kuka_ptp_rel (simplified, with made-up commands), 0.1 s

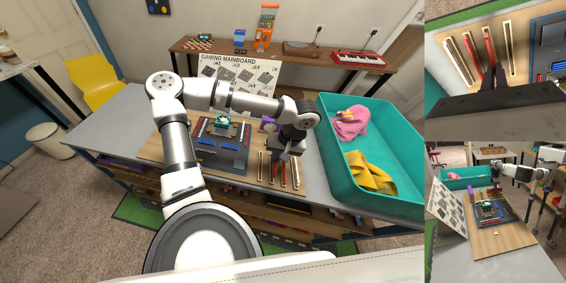R joints -17 106 88 125 76 82 -86, 510 -284 899, 0 0 -100, 35 94 0, 6. Torso joints 583. Base. Camera 246 -9 1369, 63 -7 -77, -11 -99 0

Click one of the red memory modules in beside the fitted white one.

PTP_REL {A1 -1.48, A2 0.49, A3 -1.36, A4 -1.99, A5 -1.26, A6 1.46, A7 3.07}
GRIP(0.0)
